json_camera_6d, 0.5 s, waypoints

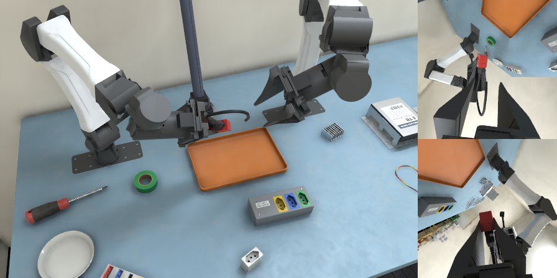R 8 -27 782, 91 -5 42, -11 -99 13, 24. L 120 -56 733, -86 42 30, 36 90 -24, 50. Camera 1554, -1 -67 -74
{"right": {"position": [0.008, -0.027, 0.782], "rotation": [-0.407, 0.165, 0.898, -0.111, -0.985, 0.131], "gripper": 0.024}, "left": {"position": [0.120, -0.056, 0.733], "rotation": [0.377, 0.101, 0.921, 0.356, 0.902, -0.244], "gripper": 0.050}}

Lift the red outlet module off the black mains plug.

{"right": {"position": [0.008, -0.033, 0.784], "rotation": [-0.405, 0.152, 0.901, -0.133, -0.985, 0.107], "gripper": 0.014}, "left": {"position": [0.116, -0.055, 0.732], "rotation": [0.377, 0.101, 0.921, 0.356, 0.902, -0.244], "gripper": 0.050}}
